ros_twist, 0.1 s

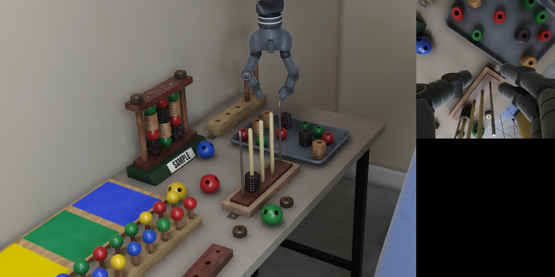R 683 -220 199, 0 1 -100, -77 -64 -1, 38, tips 0 -31 177, 15 30 178, -15 30 178. Base. Camera -247 945 840, 63 -62 -46, -73 -68 -7

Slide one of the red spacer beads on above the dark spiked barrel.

twist: {linear: {x: 0.069, y: -0.146, z: -0.180}, angular: {x: -0.01, y: 0.01, z: 0.60}}
gripper: {position: 0.038}
thumb: {thumb_x: 0.000, thumb_y: 0.000, thumb_z: 0.000}
index: {index_x: 0.000, index_y: 0.000, index_z: 0.000}
middle: {middle_x: 0.000, middle_y: 0.000, middle_z: 0.000}
cmd_vel: {linear: {x: 0.000, y: 0.000}, angular: {z: 0.00}}
